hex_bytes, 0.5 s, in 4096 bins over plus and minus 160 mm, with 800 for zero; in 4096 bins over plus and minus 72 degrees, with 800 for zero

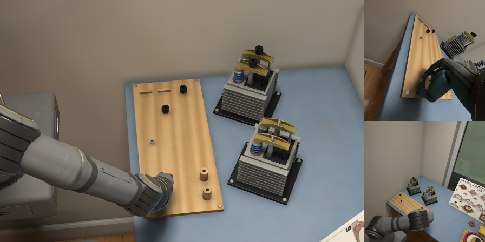R -43 1069 662, 0 100 0, 39 0 92, 2, tips 14 27 90, 16 47 92, 5 37 55. Base. Camera 1071, 0 77 64, 100 0 0

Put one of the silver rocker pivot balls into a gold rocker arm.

6549B762680180081CFFF800800800800800800800800800800800800
